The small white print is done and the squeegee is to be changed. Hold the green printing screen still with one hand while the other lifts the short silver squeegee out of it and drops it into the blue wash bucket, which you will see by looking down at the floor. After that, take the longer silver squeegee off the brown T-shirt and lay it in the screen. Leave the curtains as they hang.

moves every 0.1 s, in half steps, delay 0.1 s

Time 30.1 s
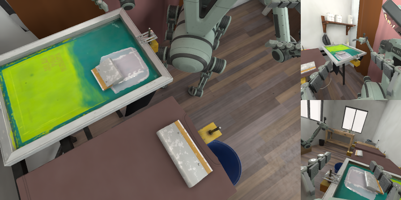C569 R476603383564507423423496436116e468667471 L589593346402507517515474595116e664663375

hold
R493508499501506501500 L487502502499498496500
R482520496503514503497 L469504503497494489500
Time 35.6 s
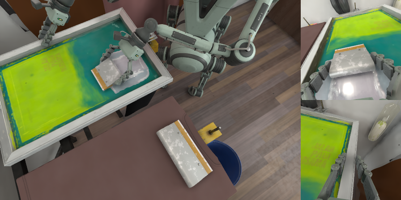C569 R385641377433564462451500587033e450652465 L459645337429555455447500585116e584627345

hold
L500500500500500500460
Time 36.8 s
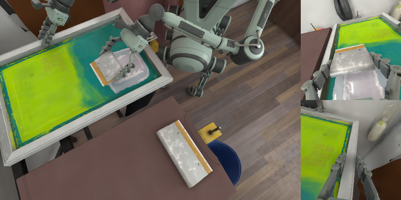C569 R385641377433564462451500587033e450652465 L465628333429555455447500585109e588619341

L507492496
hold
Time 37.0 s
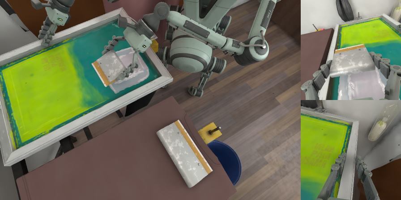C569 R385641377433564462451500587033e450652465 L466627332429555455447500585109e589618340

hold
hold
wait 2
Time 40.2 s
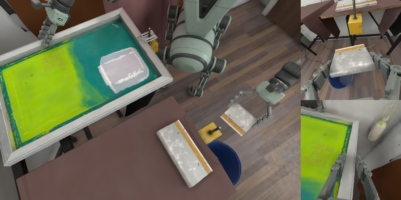C569 R385641377433564462451500587033e450652465 L597669292439557445432498573109e698615378

L538582447501488499500
L532586447500488500500
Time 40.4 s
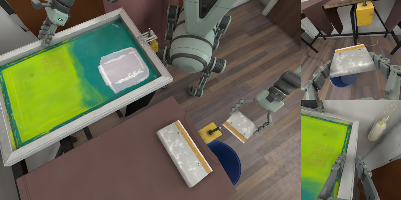C569 R385641377433564462451500587033e450652465 L601678286442558443429498570109e696618376

L526586447500488500500
L522588449500486497500
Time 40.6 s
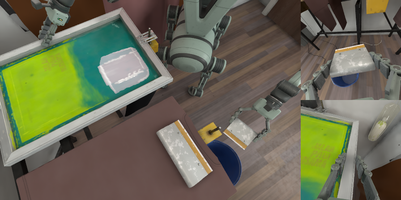C569 R385641377433564462451500587033e450652465 L604688280444557440426498567109e694623374

L518590450500484497500
L515592450500484500500e459562482
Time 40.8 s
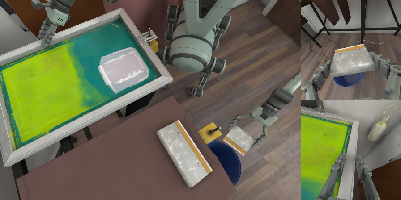C569 R385641377433564462451500587033e450652465 L607698274448558437422498563109e690630372

L511592452500484500500e452566483
L505592452499482499500e443576489
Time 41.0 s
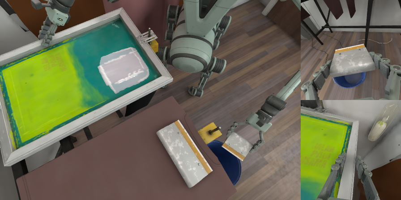C569 R385641377433564462451500587033e450652465 L608709269451558435419498559109e685636370

L501594453499482499500e435584495
L500594455499480499500
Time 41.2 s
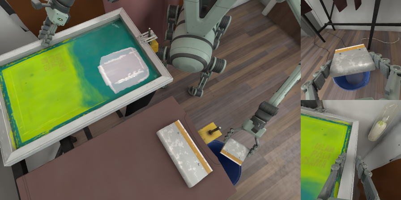C569 R385641377433564462451500587033e450652465 L608719263456558431415499553109e677645369

L498596456499480499500
L495596459499478499500
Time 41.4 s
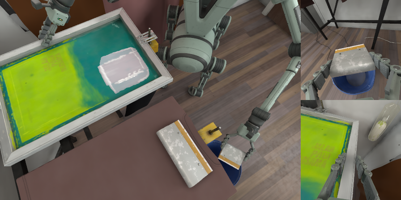C569 R385641377433564462451500587033e450652465 L608730259461557428412499547109e668654368

L493592465499478499500e390576504
L493588470499478499500e383560497
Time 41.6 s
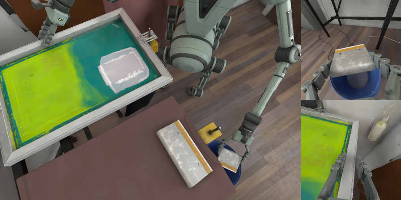C569 R385641377433564462451500587033e450652465 L608740254467557425408500540109e657662368

L491574475499482499500e391536485
L490556482500486500500
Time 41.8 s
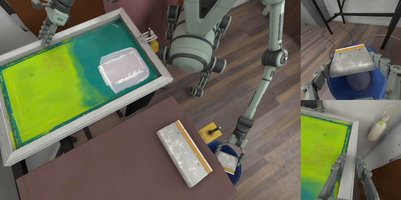C569 R385641377433564462451500587033e450652465 L607749252472556422406501534109e645666366

L493530490
L494506494500496500500
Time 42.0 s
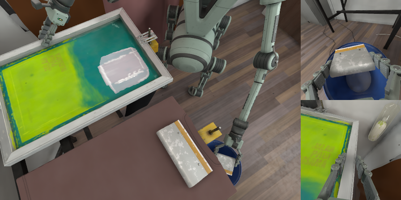C569 R385641377433564462451500587033e450652465 L607753251475557421405500531109e638666364

hold
hold
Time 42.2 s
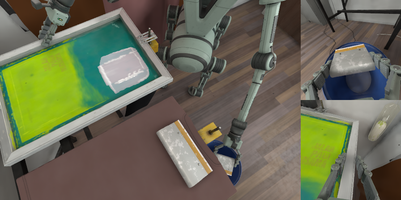C569 R385641377433564462451500587033e450652465 L607753250476557421405500530109e637666364

L499500499500502500510
hold
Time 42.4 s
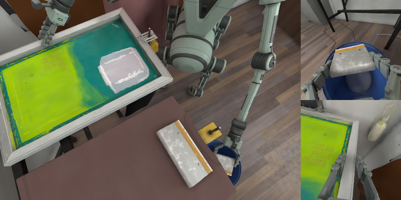C569 R385641377433564462451500587033e450652465 L606753250475557421405500530109e637666364

hold
hold
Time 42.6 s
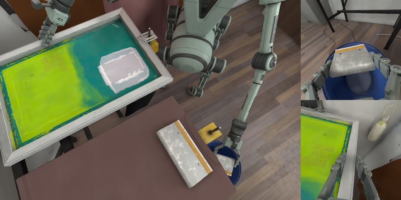C569 R385641377433564462451500587033e450652465 L606753250475556421405500531115e638666363

hold
hold
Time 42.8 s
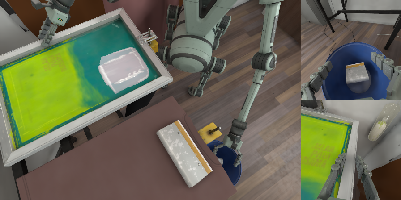C569 R385641377433564462451500587033e450652465 L606753250475556421405500531116e638666364

L500498503
L503478508
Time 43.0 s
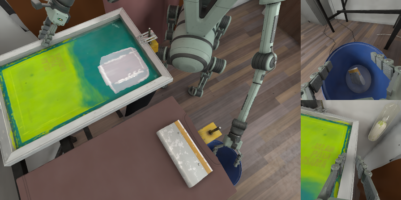C569 R385641377433564462451500587033e450652465 L606753251475557421405500531116e638666364

L507452513e544532558
L517432517e549532570
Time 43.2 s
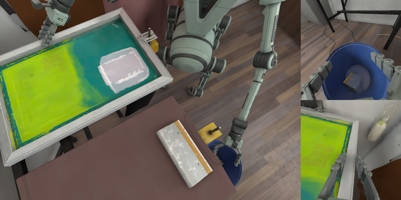C569 R385641377433564462451500587033e450652465 L607748252475557422405500530116e643670370

L523420522
L530416529
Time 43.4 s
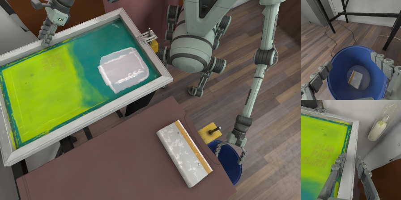C569 R385641377433564462451500587033e450652465 L610739255475557422405501530116e649672378

L530416535
L527424535
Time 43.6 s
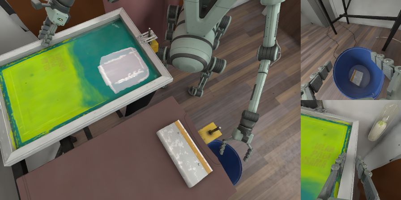C569 R385641377433564462451500587033e450652465 L614729258475557421405501530116e656673384

L523432531
L520444525
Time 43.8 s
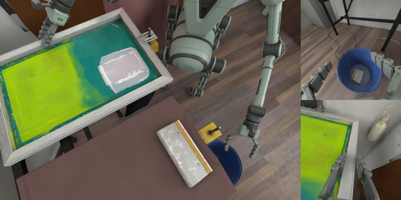C569 R385641377433564462451500587033e450652465 L617721262475557421405501530116e661672389

L514458520
L506478511
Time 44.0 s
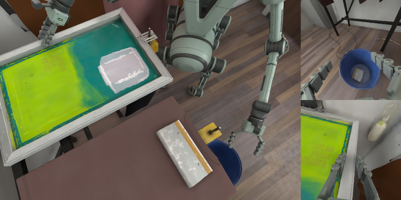C569 R385641377433564462451500587033e450652465 L619716264475557421405501530116e665671391

hold
hold
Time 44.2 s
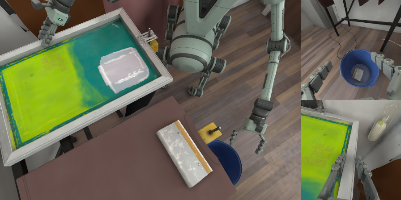C569 R385641377433564462451500587033e450652465 L619715265475557421405500530116e666671392

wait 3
R500508500501500499540 L500500500
R503504497501500499540
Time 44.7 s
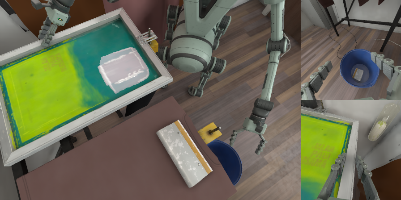C569 R385641377433564462451500587033e450652465 L619715265475557421405500531116e666671391

R510486484500502497540e480476492
R518462467500506494540e457440486
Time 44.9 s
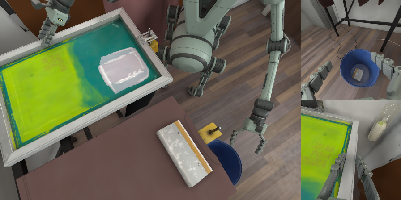C569 R386641376433565463452500588042e449650465 L619715265475557421405500531116e666671391

R528436452499508496540e439404482
R538424442497506497540e439390476
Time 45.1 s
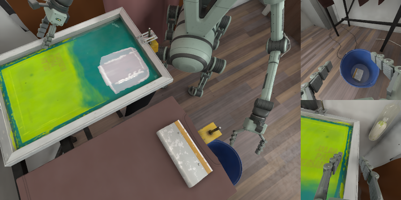C569 R389635370433565465455502589070e442640463 L619715265475557421405501531116e666671391

R538436450499506499540e453402474
R534450457497504497535e466410478
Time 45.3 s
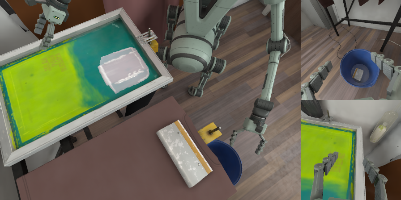C569 R393627365432566467457502590095e437628460 L619715265475557421405500531116e666671391

R534456457e479440468
R541456453497500500500
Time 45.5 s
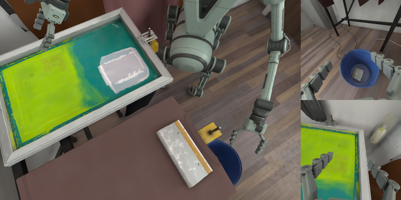C569 R397622360432566467458503591116e434621456 L619715265475557421405500530116e666671392

R550456443496498501500
R560456436494494503500e498496428
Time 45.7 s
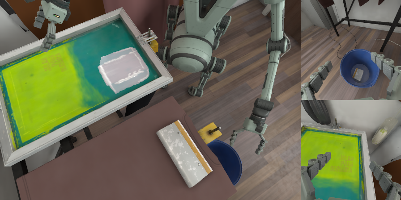C569 R402618354432565466458504591116e434622447 L619715265475557421405500531116e665671391

R567460434493490504500e497476441
R573468434493488507500e498474451
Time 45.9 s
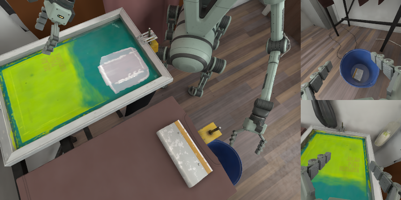C569 R410613347432563462455505589116e434620440 L619715265475557421405500531116e666671391

R577476433493486507500e501480453
R579484434492482509500e504482456
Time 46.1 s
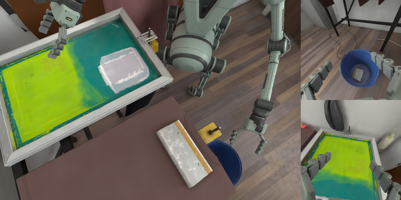C569 R418610339432560458451505587116e434617433 L619715265475557421405500530116e666671391

R582490434492478509500e507492459
R583496436493476507500e512504453
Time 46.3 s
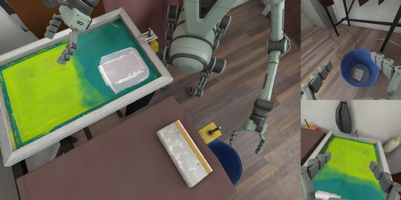C569 R427609332434556451444506582116e435616428 L619715265475557421405500531116e666671391

R584502437493476507500
R583508439493474507500
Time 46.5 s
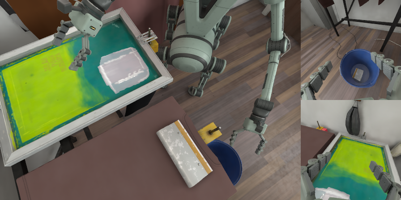C569 R437609325437553444436506577116e436618423 L619715265475557421405500531116e666671391

R583510439493472507500
R586514439493470507500
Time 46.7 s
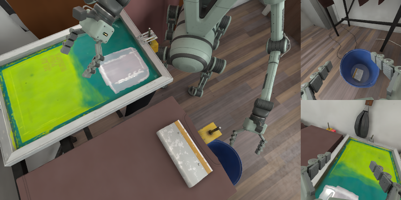C569 R446610318442550436429506570116e439620418 L619715265475557421405500531116e666671391

R587516440494468506500
R586518441494468506500
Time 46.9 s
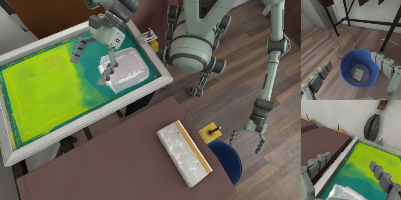C569 R456612311449547428421505561116e441622414 L619715265475557421405500531116e666671391

R584522443496466504500
R586524444497464503500
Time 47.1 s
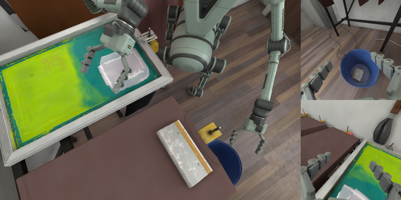C569 R466614305457545422414505550116e443624411 L619715265475557421405500531116e666671391

R586526444497464503500
R583526444497464503500
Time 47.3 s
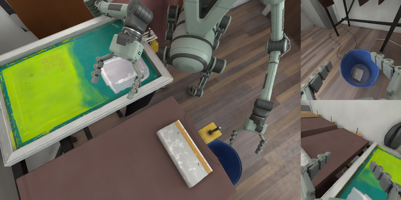C569 R476617298468544416407504538116e445627408 L619715265475557421405500531116e666671391

R580526447499464501500e514508480
R579526448500464503500
